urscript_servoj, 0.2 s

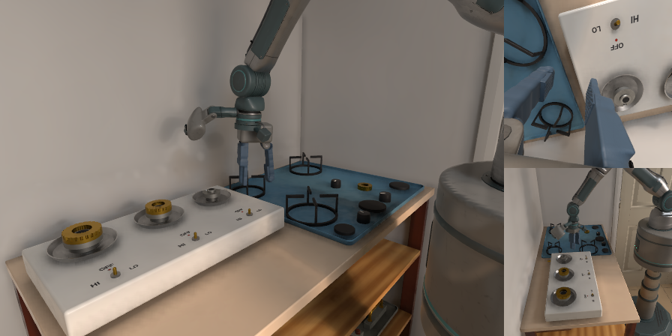R joints -16 46 98 6 33 28, 590 178 117, 3 7 -100, 29 95 7, 54. Torso joints 317. Base. Camera -102 596 387, 81 -51 -28, -54 -84 -3
servoj([-0.2822, 0.8027, 1.7109, 0.1070, 0.5795, 0.4925])
rq_move(101)
set_torso([0.317])
set_base([0.000, 0.000, 0.0000])

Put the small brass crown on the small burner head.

servoj([-0.1874, 0.7897, 1.7670, 0.1089, 0.5457, 0.3947])
set_base([0.000, 0.000, -0.0001])
